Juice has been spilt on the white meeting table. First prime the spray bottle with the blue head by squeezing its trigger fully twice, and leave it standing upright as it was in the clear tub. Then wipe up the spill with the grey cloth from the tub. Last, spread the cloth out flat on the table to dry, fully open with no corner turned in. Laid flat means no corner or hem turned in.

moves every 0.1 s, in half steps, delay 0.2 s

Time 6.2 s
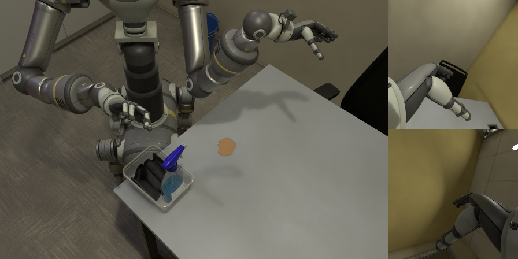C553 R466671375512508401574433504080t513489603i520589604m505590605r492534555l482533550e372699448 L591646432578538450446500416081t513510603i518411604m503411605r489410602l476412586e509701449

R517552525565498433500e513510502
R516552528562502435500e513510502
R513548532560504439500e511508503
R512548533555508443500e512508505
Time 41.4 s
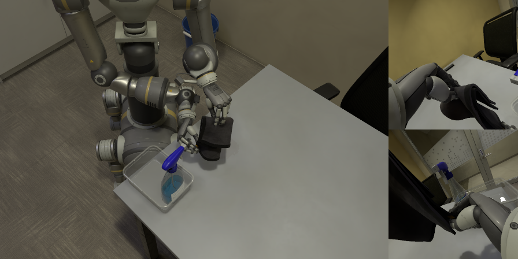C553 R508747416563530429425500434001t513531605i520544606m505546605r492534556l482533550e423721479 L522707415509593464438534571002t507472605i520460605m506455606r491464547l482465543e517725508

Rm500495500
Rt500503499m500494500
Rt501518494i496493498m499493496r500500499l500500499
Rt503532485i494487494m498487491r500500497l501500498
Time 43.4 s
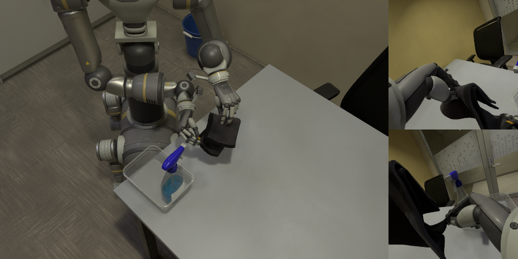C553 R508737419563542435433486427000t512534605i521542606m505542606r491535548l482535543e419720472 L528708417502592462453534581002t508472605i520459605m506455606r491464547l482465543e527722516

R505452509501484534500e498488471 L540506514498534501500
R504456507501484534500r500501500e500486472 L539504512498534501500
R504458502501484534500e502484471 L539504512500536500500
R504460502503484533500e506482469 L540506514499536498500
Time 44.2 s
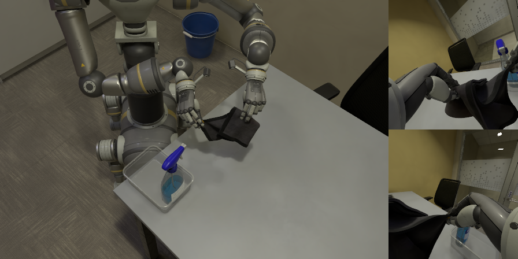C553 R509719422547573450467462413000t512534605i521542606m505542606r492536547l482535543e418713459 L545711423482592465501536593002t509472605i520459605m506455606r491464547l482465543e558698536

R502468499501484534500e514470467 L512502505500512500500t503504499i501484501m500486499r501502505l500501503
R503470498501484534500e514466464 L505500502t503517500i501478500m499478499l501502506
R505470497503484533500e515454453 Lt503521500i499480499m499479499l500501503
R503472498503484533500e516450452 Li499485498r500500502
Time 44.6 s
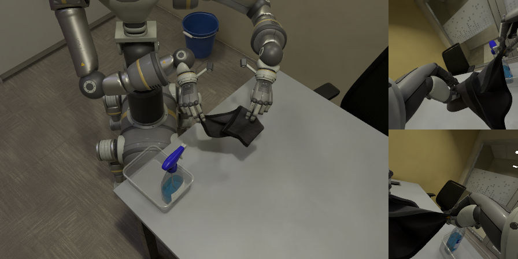C553 R510713422534583455486457411000t512535605i521542606m505542606r492536547l482535543e421707452 L549711425478592466511537592006t510471604i521453606m506451606r491464549l481466544e563690538

R502472496501484534500e516456463 L505498502t500506499i499494499m500496500r500500502l500500501
R504472495501484534500e518460471 L518488508r500501503l501500503
R505470497503484533500e518446462 L536478519t500499500
R502472496503484533500e518442462 L552468528501498502500m500501500
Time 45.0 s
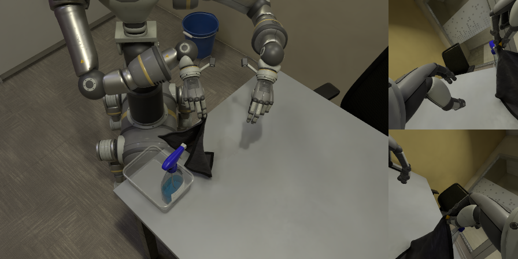C553 R510707421517590459508457410000t512535605i521542606m505542606r492536547l482535543e425698443 L549711425478592467512537592046t513490604i520432605m505431605r492466553l482467548e564689538

R502472496501484534500e517444470 L550470531501494506500
R505474497503484533500e519438469 L523490528502486515500
R505474497503484533500e520434470 L494512522503478521500
R502474496501484534500e519430473 L472524516502474524500
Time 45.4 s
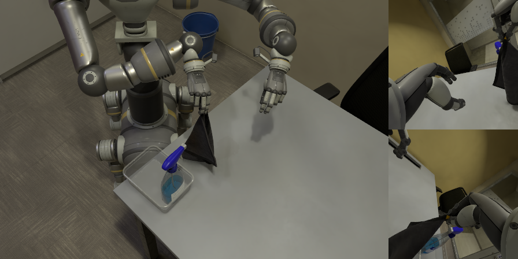C553 R510701421498592461530463412000t513535605i521542606m505542605r492536547l482535543e429686436 L559705430476591467509536593045t513489604i520432605m505432605r492467555l482467550e563687542

R502472496501484534500e518430478 L463530512503474526500
R503472498503484533500e518430483 L461532513503474526500
R503474498503484533500e519438489 L461532513502474524500
R502476496503484533500e519450494 L460532511502476524500
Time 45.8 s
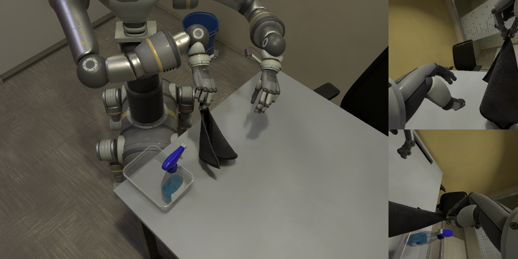C553 R510694420477589461551476417000t513535605i521542606m505541605r492536547l482535543e433671430 L553710434466586463482533593045t513489604i520432605m505432605r492467555l482467550e556692548

R503476498502484531500e519446496 L460530511504476523500
R503476498501486530500e517444497 L460532511505474525500
R503480498500488525500e514458501 L461532513503474526500
R502486499501490518500e510478501 L461532513502476524500
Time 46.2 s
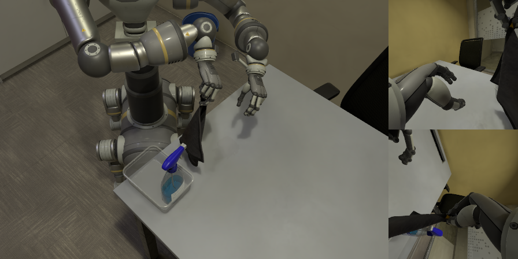C553 R510688419461582458564492424000t513535605i521542606m505541605r492536547l482535543e437658428 L544717437458580457459526588045t513489604i520432605m505432605r492467555l482467550e543700552

R502492499501494511500e505488502 L460532511502476524500
R499496498500498504500 L460532511505474525500e417526508
R500498500 L461530513504476523500e431514512
L465528511503478521500e446504514
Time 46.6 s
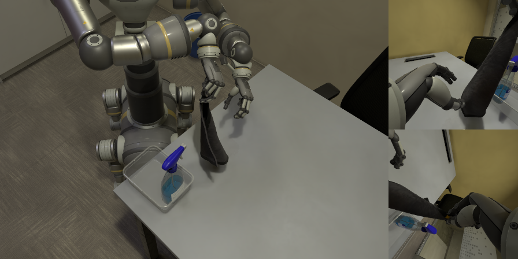C553 R511686419454577456569500428000t513535605i521542606m505541605r492536547l482535543e440652428 L535724439452572450439514578045t513489604i520432605m505432605r492467555l482467550e525709554

L471524510501482518500e459500512
L479516507501488513500e471498510
L486510503502492508500e484500504
L494506501502496503500
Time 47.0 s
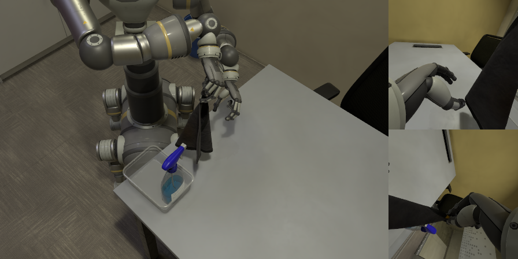C553 R511686419454577456569500428000t513535605i521542606m505541605r492536547l482535543e440651428 L528729441450566443426502568045t513489604i520432605m505432605r492467555l482467550e512711557

hold
hold
hold
hold
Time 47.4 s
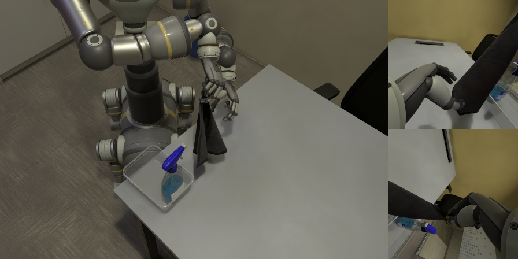C553 R511686419454577456569500428000t513535605i521542606m505541605r492536547l482535543e440652428 L527730441450565443425500566045t513489604i520432605m505432605r492467555l482467550e510711558

hold
hold
hold
hold
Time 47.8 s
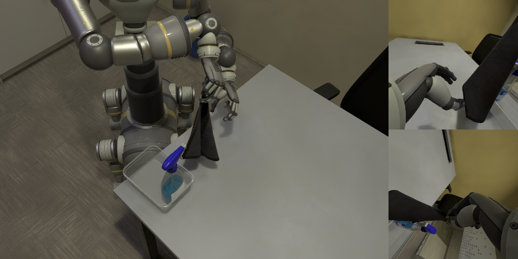C553 R511685419454577456569500428000t513535605i521542606m505541605r492536547l482535543e440652428 L527730441450565443425500566045t513489604i520432605m505432605r492467555l482467550e510711558

hold
hold
hold
hold
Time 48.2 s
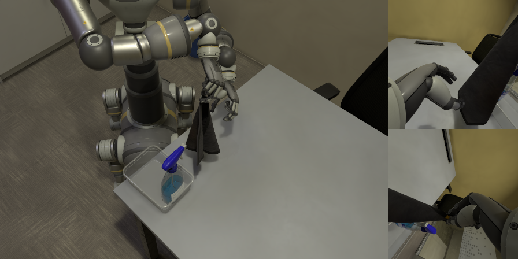C553 R511685419454577456569500428000t513535605i521542606m505541605r492536547l482535543e440652428 L527730441450565443425500566045t513489604i520432605m505432605r492467555l482467550e510711558

hold
hold
hold
hold
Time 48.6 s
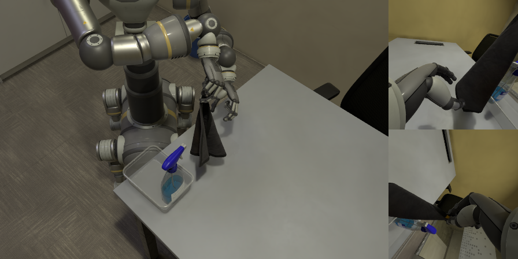C553 R511685419454577456569500428000t513535605i521542606m505541605r492536547l482535543e440652428 L527730441450565443425500566045t513489604i520432605m505432605r492467555l482467550e510711558

hold
hold
hold
hold
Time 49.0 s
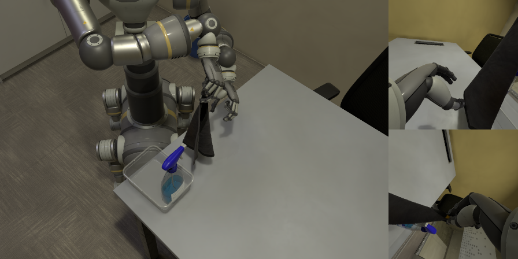C553 R511685419454577456569500428000t513535605i521542606m505541605r492536547l482535543e440652428 L527730441450565443425500566045t513489604i520432605m505432605r492467555l482467550e510711558

hold
hold
hold
hold
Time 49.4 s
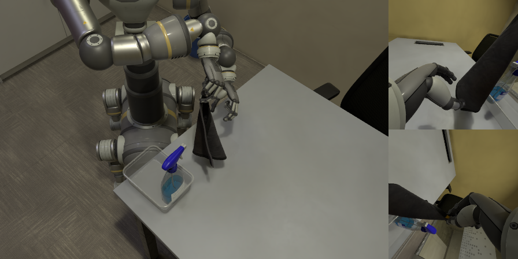C553 R511685419454577456569500428000t513535605i521542606m505541605r492536547l482535543e440652428 L527730441450565443425500566045t513489604i520432605m505432605r492467555l482467550e510711558

hold
hold
hold
hold
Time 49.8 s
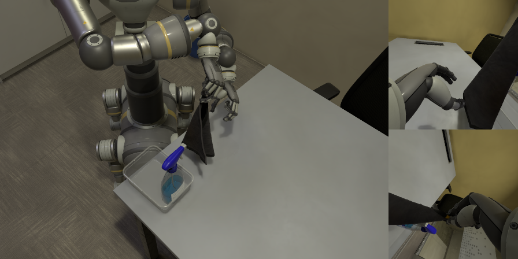C553 R511685419454577456569500428000t513535605i521542606m505541605r492536547l482535543e440652428 L527730441450565443425500566045t513489604i520432605m505432605r492467555l482467550e510711558

hold
hold
hold
hold
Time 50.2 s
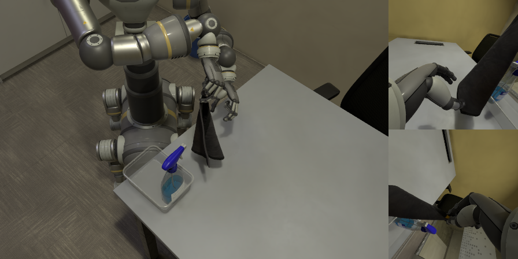C553 R511685419454577456569500428000t513535605i521542606m505541605r492536547l482535543e440652428 L527730441450565443425500566045t513489604i520432605m505432605r492467555l482467550e510711558

hold
hold
hold
hold
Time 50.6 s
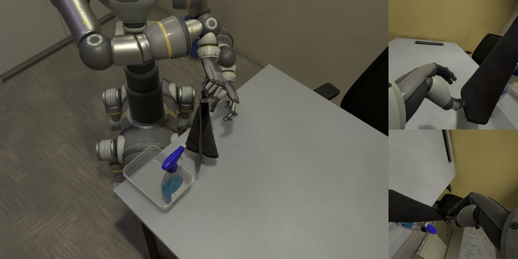C553 R511685419454577456569500428000t513535605i521542606m505541605r492536547l482535543e440652428 L527730441450565443425500566045t513489604i520432605m505432605r492467555l482467550e510711558

hold
hold
hold
hold
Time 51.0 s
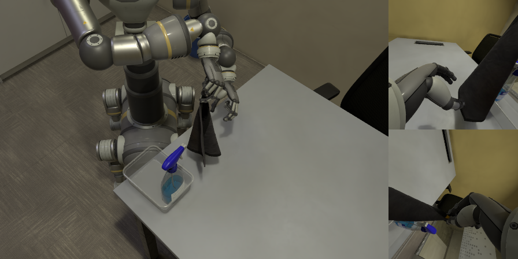C553 R511685419454577456569500428000t513535605i521542606m505541605r492536547l482535543e440652428 L527730441450565443425500566045t513489604i520432605m505432605r492467555l482467550e510711558

hold
hold
hold
hold
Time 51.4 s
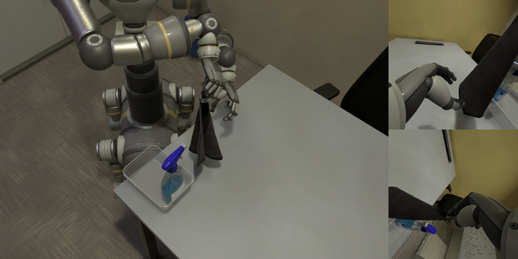C553 R511685419454577456569500428000t513535605i521542606m505541605r492536547l482535543e440652428 L527730441450565443425500566045t513489604i520432605m505432605r492467555l482467550e510711558

hold
hold
hold
hold
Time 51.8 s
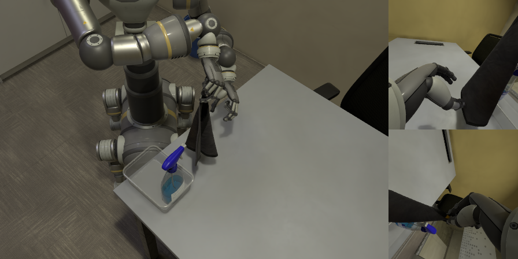C553 R511685419454577456569500428000t513535605i521542606m505541605r492536547l482535543e440652428 L527730441450565443425500566045t513489604i520432605m505432605r492467555l482467550e510711558

hold
hold
hold
hold
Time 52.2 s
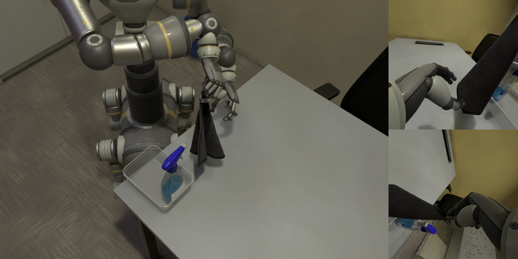C553 R511685419454577456569500428000t513535605i521542606m505541605r492536547l482535543e440652428 L527730441450565443425500566045t513489604i520432605m505432605r492467555l482467550e510711558

hold
hold
hold
hold
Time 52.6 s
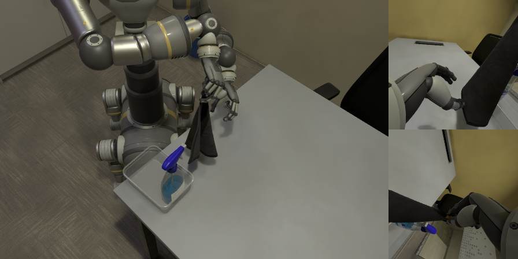C553 R511685419454577456569500428000t513535605i521542606m505541605r492536547l482535543e440652428 L527730441450565443425500566045t513489604i520432605m505432605r492467555l482467550e510711558

hold
hold
hold
hold
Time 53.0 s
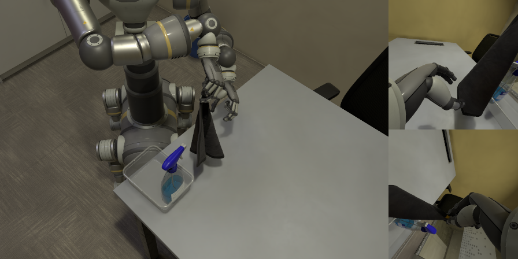C553 R511685419454577456569500428000t513535605i521542606m505541605r492536547l482535543e440652428 L527730441450565443425500566045t513489604i520432605m505432605r492467555l482467550e510711558

hold
R500500500500494500500 L508496498500506500500t500497500i500503500m500502500e531492503
R498500501500490500500 L516494496500512500500t500495500i500505500m500505500e567482505
R498500501498484501500 L525492495500516500500t500499500i500501500m500501500e589474503
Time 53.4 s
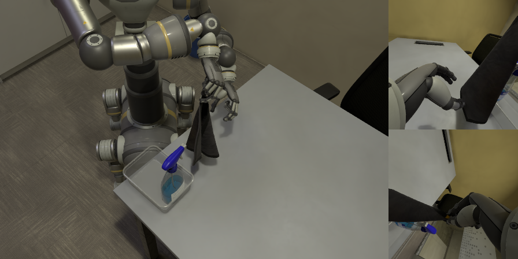C553 R511685419454577455570500428000t513535605i521542606m505541605r492536547l482535543e440652428 L527730441450565443425500566045t513489604i520432605m505432605r492467555l482467550e510711558

R499498503498480501500 L528488493500522500500t500490499i500504500m500505499r500499499l500500499
R499498503498476501500 L534484490502528499500t500499500i500501500m500501500r500499500l500501500
R499498503500472500500 L539484487502530499500t500494499i500503500m500503499
R499500503499468498500 L539484483500534500500t500502500i500501500m500500501
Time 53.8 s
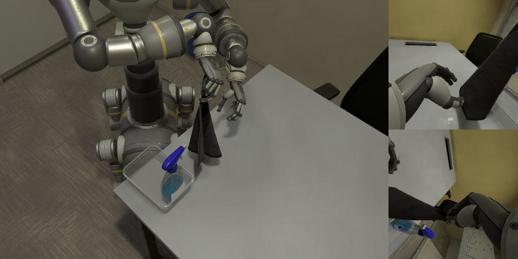C553 R510685419460576449578500438000t513535605i521542606m505541605r492536547l482535543e437651426 L532728440442565451436500577034t513483604i520436605m505437605r492466555l482467550e528705558

R497498502497464499500 L536484478499536498500
R497498502498462501500 L532486475501536497500
R497498502500464500500e456490488 L529486474502536499500
R497498502499464498500 L526486469500536500500
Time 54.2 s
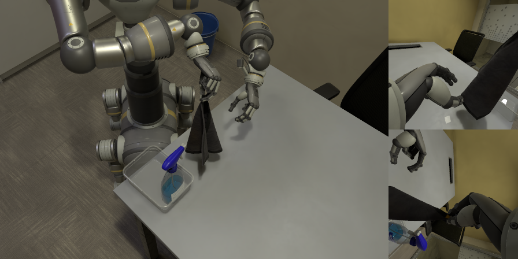C553 R511685419474575439592499460000t513535605i521543606m505541605r492536547l482535543e429650423 L540724437432566468458500591033t513483604i520438605m505437606r492466555l482468550e554691552

R498500504497464499500m498484489 L523488468500536500500
R497500502498464501500 L518490467500536500500
R498498501498462501500 L515490466500536500500
R497498502499462498500 L514490467500534500500
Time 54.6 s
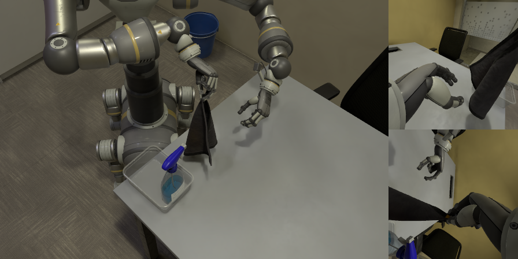C553 R511685420492574434599498487000t513535605i521543606m505540605r492536547l482535543e420649421 L546722431426567488484500599034t513484604i520438605m505437606r492466555l482468550e566686538

R497498502499464498500 L512492468502530499500
R497500502497464499500e460486495 L508494473501524497500
R497500499498464501500 L506496478499520498500
R496498500500464500500 L506496485500516500500
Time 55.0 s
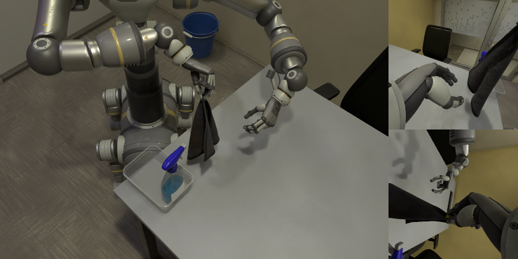C553 R511684420511573433599498515000t513536605i521543606m505540605r492536547l482535543e410649419 L548720424426567507509499600034t513484604i520438605m505437606r492466555l482468550e571685522

R497498499499464498500 L503496489500510500500
R498498501497462499500 L501500493500506500500
R498498501498462501500
R497500499498464501500
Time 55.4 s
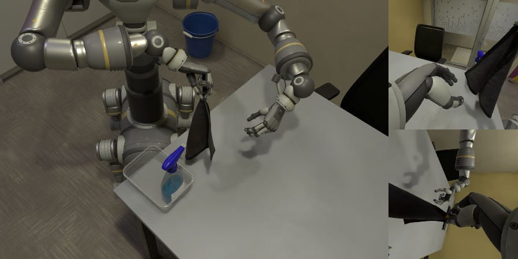C553 R510684420530572438591498542000t513535605i521543606m505540605r492536547l482535543e402645419 L549719421427567514519500598034t513484604i520438605m505437606r492466555l482468550e572685514

R498500501498466501500
R498498501500468500500
R499498498499472498500
R499498498497478499500
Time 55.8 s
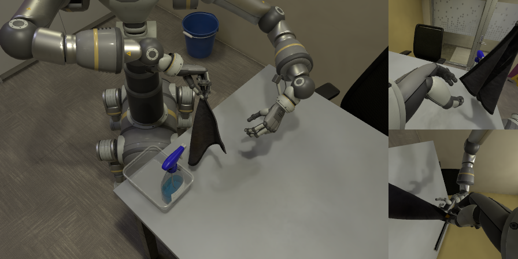C553 R510684421545572447576500565000t514536605i521543606m505541605r492536547l482535543e399635419 L549719421427567515520500598034t513484604i520438605m505437606r492466555l482468550e572685513

R499498498498480501500
R500500500500484500500
R498500501500490500500
R498500501500494500500
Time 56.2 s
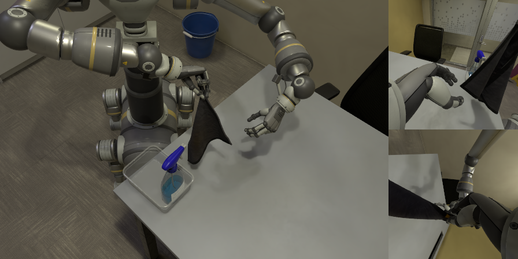C553 R511683421554571454565500576000t514536605i521543606m505541605r492536547l482535543e399629420 L549719421427567515520500598034t513484604i520438605m505437606r492466555l482468550e572685513

hold
hold
hold
hold
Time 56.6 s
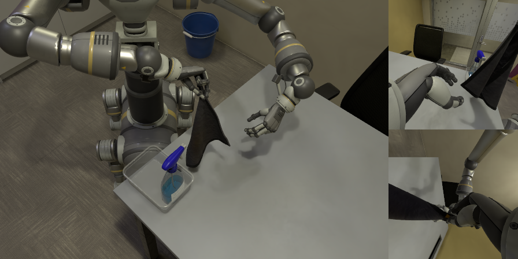C553 R510684421555571457562500579000t514536605i521543606m505541605r492536547l482535543e398634420 L549719421427567515520500598034t513484604i520438605m505437606r492466555l482468550e572685513

hold
hold
hold
hold
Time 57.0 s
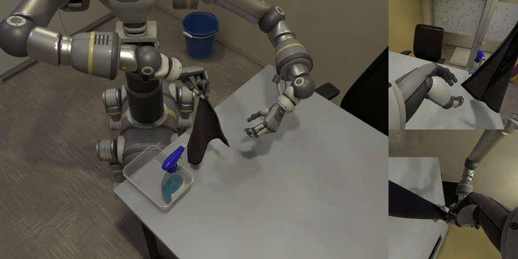C553 R510684421555571457562500579000t514536605i521543606m505541605r492536547l482535543e398634420 L549719421427567515520500598034t513484604i520438605m505437606r492466555l482468550e572685513

hold
hold
hold
hold
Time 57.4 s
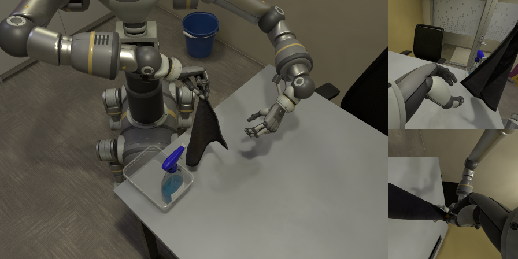C553 R510684421555571457562500579000t514536605i521543606m505541605r492536547l482535543e398634420 L549719421427567515520500598034t513484604i520438605m505437606r492466555l482468550e572685513

hold
hold
hold
hold
